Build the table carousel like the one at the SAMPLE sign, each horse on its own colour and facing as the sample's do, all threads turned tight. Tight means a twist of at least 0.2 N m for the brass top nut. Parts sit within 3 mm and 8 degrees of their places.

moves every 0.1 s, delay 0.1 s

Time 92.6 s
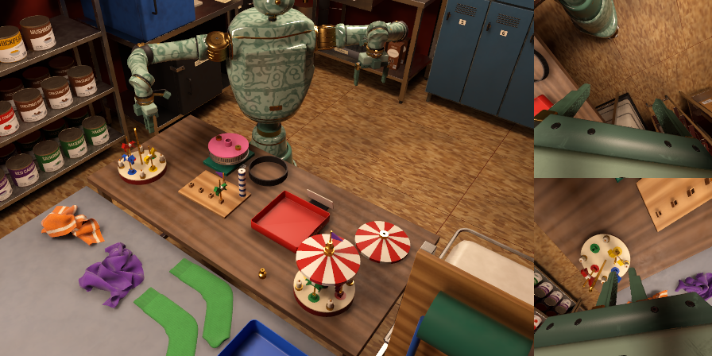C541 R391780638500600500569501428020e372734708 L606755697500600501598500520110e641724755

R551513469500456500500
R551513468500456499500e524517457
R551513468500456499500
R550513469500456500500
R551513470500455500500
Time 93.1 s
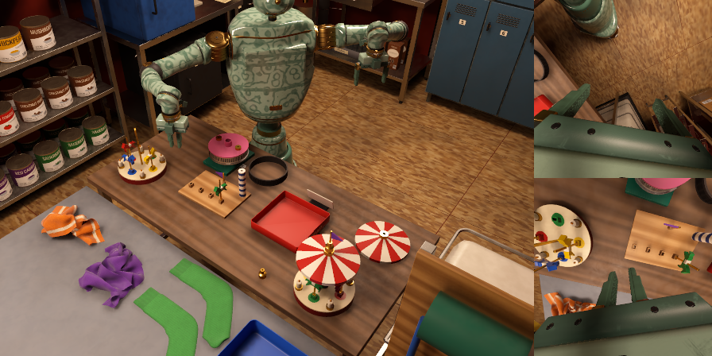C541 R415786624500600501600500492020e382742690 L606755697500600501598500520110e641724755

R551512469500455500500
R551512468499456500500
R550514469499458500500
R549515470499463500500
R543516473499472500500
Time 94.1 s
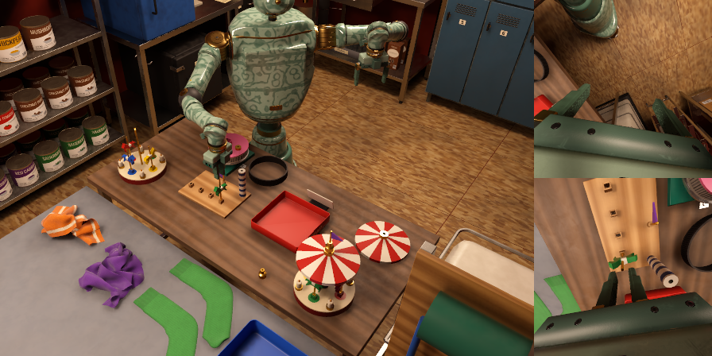C541 R457802599500600501557499582020e424755663 L606755697500600501598500520110e641724755

hold
hold
R499500500500500500500
hold
R499504500
R499509501500501500500
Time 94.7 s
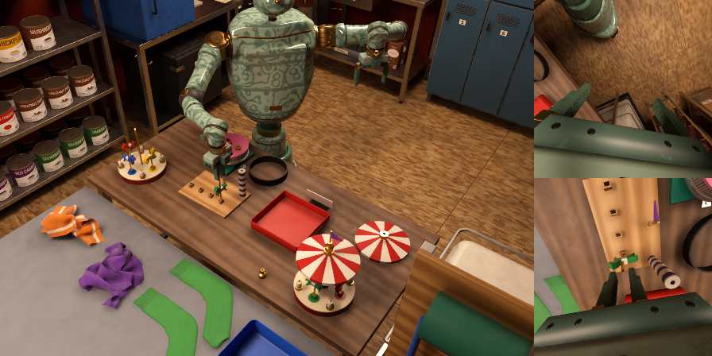C541 R456802599500600501558499582020e424755663 L606755697500600501598500520110e641724755

R499514501
R499516500
R499514500
R500509500
R500503501
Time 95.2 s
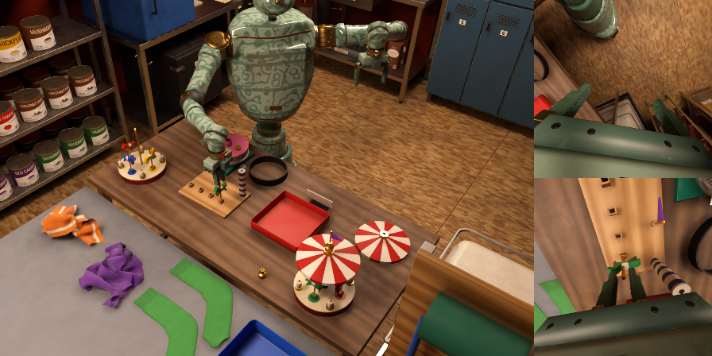C541 R456809599500600501558499581020e424759664 L606755697500600501598500520110e641724755

R500501501
hold
R500500500500500500479
hold
hold
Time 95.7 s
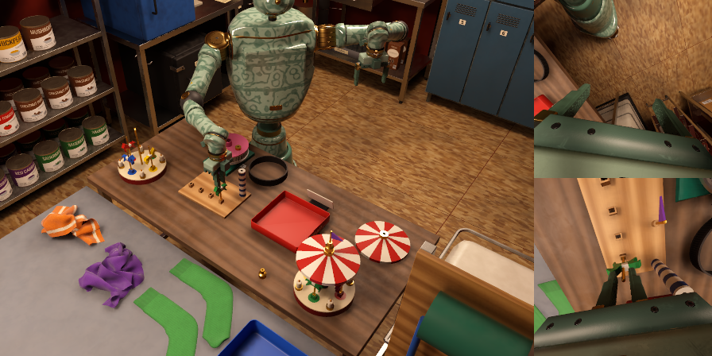C541 R456810599500600501558499581012e424759664 L606755697500600501598500520110e641724755

hold
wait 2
R500492500
R500484501
R498476502
R495473506500501500500
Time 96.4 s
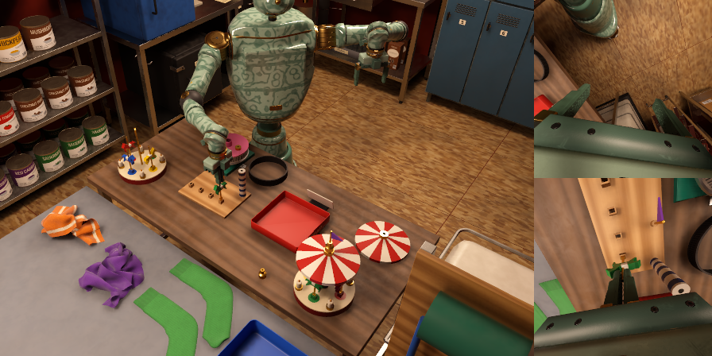C541 R456807599500600501558499581004e424758663 L606755697500600501598500520110e641724755

R487475518500504500500
R478480531500508500500
R468484542501515499500
R463487550501522499500
R461490553501527499500
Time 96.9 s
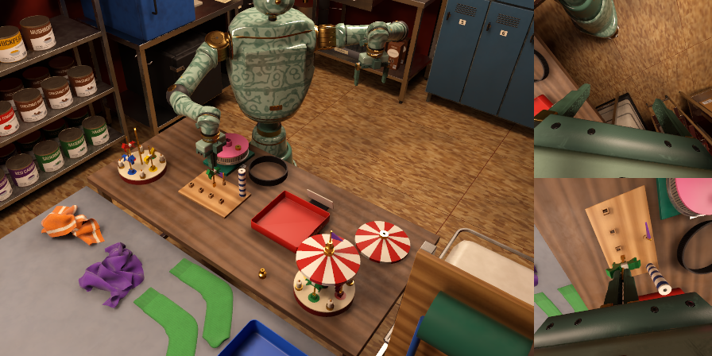C541 R447795610500600500568500574004e407754669 L606755697500600501598500520110e641724755

R460492553502528500500
R457492550502528500500
R455492547502528500500
R452492545501528499500
R450491542501528499500
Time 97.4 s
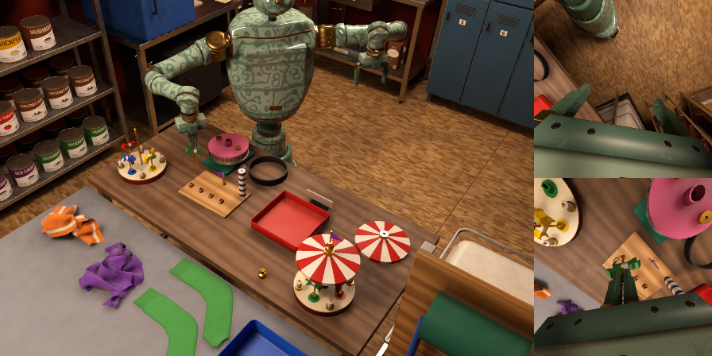C541 R425791636500600500594500533004e380744692 L606755697500600501598500520110e641724755

R447491539501529500500
R445492536501528500500
R443493533500528500500
R443496530500527500500
R446504528500526501500
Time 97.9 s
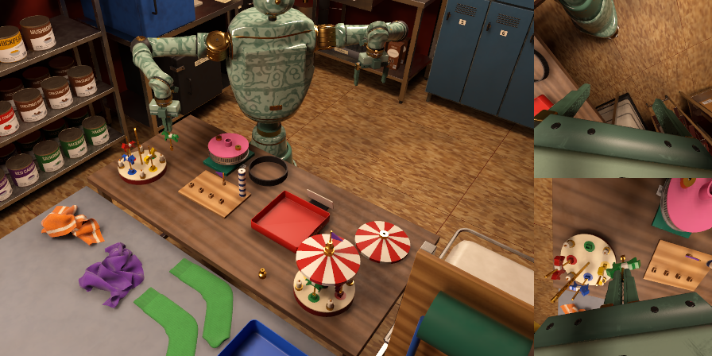C541 R398787655501600501598499483004e368726722 L606755697500600501598500520110e641724755

R451513525500523501500
R463522519500516501500
R477527512500509500500
R489524506500504500500
R496517502500502500500
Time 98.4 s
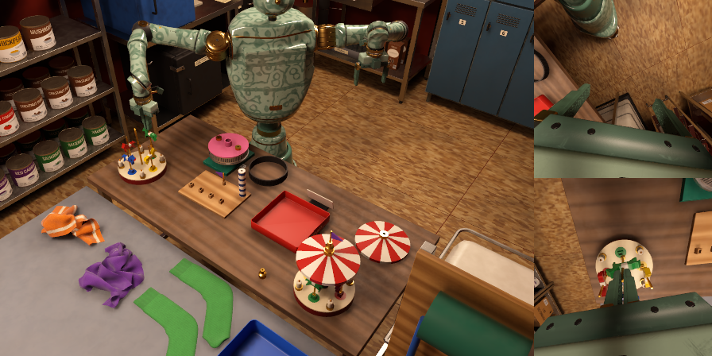C541 R376795666501600501587500450004e368718735 L606755697500600501598500520110e641724755

R499508501
hold
hold
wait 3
R500499499
hold
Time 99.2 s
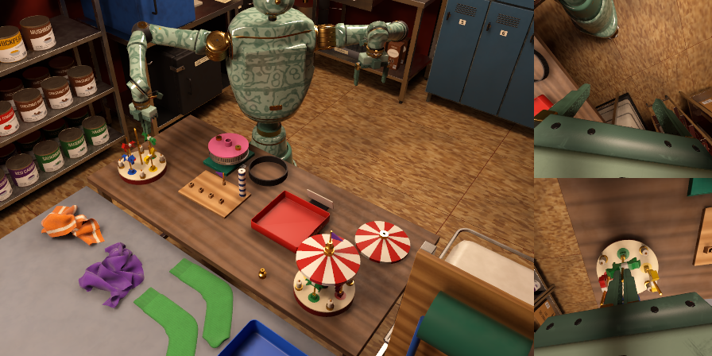C541 R375799667501600501586500449004e368718735 L606755697500600501598500520110e641724755

hold
hold
R500501500
R500503500
R500505500
R500506500
